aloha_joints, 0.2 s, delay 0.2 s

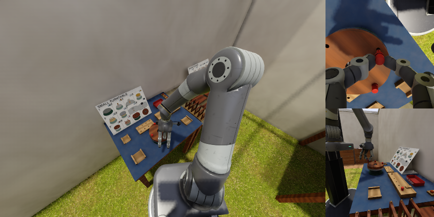R joints 21 27 39 133 -39 38 -137, 411 98 953, -6 1 -100, -98 19 6, 10, tips 0 -18 175, 30 93 177, 0 15 177, -30 93 177. Torso joints 836. Base. Camera 17 150 1703, 66 -6 -75, -9 -100 0
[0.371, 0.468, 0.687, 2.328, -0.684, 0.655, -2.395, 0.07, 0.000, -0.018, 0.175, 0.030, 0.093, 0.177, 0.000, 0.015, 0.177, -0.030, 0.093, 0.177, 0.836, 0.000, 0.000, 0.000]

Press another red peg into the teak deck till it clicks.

[0.339, 0.496, 0.660, 2.317, -0.708, 0.650, -2.367, 0.00, 0.000, -0.006, 0.171, 0.030, 0.093, 0.177, 0.000, -0.004, 0.169, -0.030, 0.093, 0.177, 0.836, 0.000, 0.000, 0.000]
